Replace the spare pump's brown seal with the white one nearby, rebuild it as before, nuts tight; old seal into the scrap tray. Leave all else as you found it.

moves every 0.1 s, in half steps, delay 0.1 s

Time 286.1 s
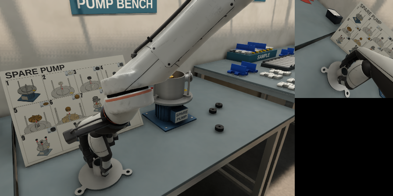C524 R466600355500600500434500576031t521540676i534591678m508593678r486558581l469559573e573474347

hold
hold
R503484501r499502499
R503470501
R503448501500502500500
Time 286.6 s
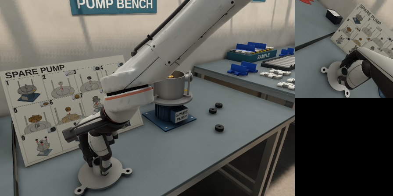C524 R466598355500600500434500575031t521540676i534591678m508593678r486560580l469559572e574473347

R503430501500506500500
R502408499500508500500
R502394499499508498500
R502386499499508498500
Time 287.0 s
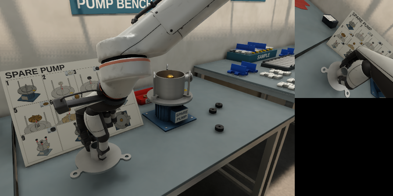C524 R466582355500600500438500578031t521540676i534591678m508593678r485561580l469559572e578467347

R504390503500508500500
R510392511500510500500
R518392522500510500500
R529402539501510497500
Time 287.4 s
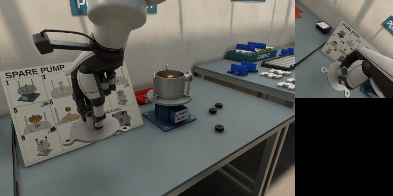C524 R467559357499600500443500582031t521540676i534591678m508593678r485561579l469559572e585459348

R541418555501512497500
R552440572499512498500
R559458582500510500500
R564472587500508500500
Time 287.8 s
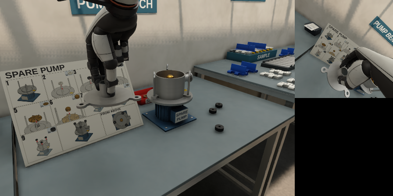C524 R476544370500600500450500587031t521540676i534591678m508593678r485561579l469559572e594451353

R565478586502508499500
R564482588501508497500
R564482587502508499500
R564482587502510499500
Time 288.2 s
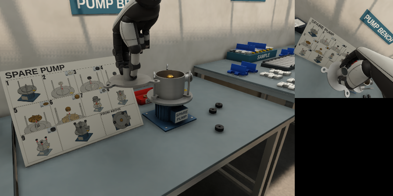C524 R489540389500600499455501589031t521540676i534591678m508593678r485561580l469559572e606444359

R565480586502510499500
R564480587501508497500
R564480588501508497500
R564482587502508499500
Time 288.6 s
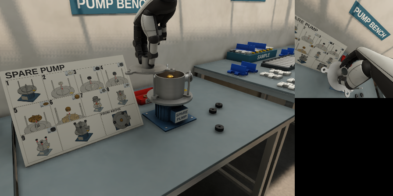C524 R502536408500600499461501592031t521540676i534591678m508593678r485561579l469559572e615439363

R566482588500508500500
R565488586500510500500
R563496585502510499500
R553514570502510499500
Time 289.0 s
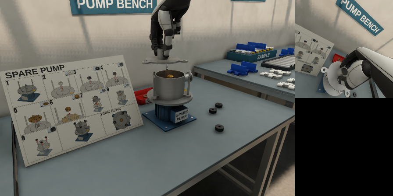C524 R515534427500600499467501594031t521540676i534591678m508593678r485561579l469559572e624437366

R539530550502508499500
R521532528502506499500
R509524509
R502512499503502501500
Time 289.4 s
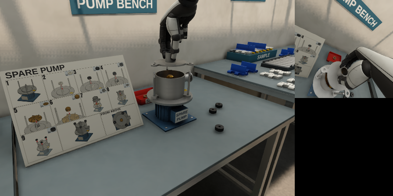C524 R522540436500600499472501596031t521540676i534591678m508593678r485561580l469559572e624437368

hold
hold
hold
hold
hold
